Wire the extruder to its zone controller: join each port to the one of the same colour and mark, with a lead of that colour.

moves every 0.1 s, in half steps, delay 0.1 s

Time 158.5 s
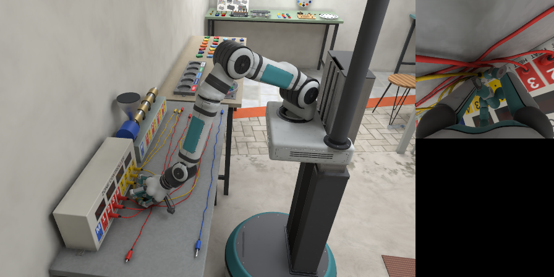C534 R434719462429569513432428512038t500528600i506501642m516522607r483521607l484497647e519584477

Ri490497494l517503490
Rl517504490
hold
hold
Ri483503487l519504489
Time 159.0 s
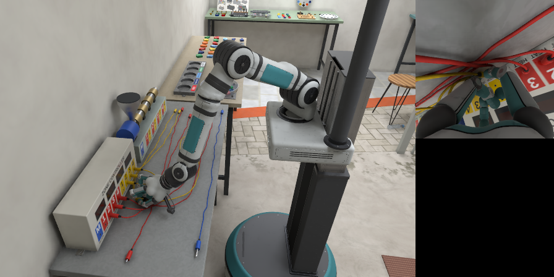C534 R434719462429569513432428512038t500528600i507500643m516522607r483521607l485497647e519584477

Ri481504485l520504488
hold
Ri482501487
Ri483499488l521504487
hold
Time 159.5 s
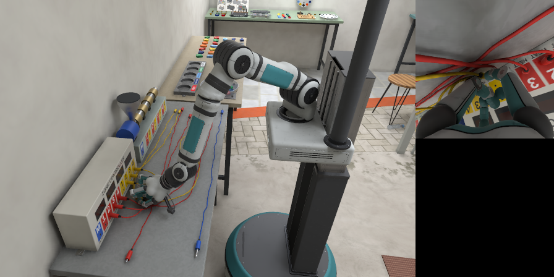C534 R434719462429569513432428512038t500528600i506503641m516522607r483521607l484498647e519584477

Ri483498489
hold
hold
R502486501
R503472503
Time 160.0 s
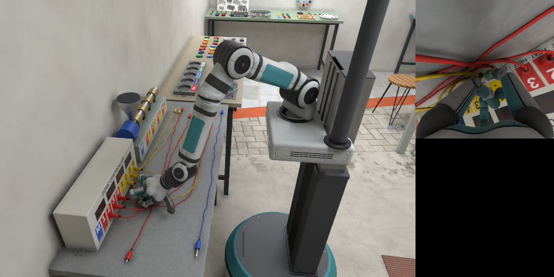C534 R434718462429569513432428512038t500528600i506503641m516522607r483521607l485498647e519583477

R507452504500496500500
R513442509500490498500
R512464514499484496500
R508496517499482496500
R497520513500486498500
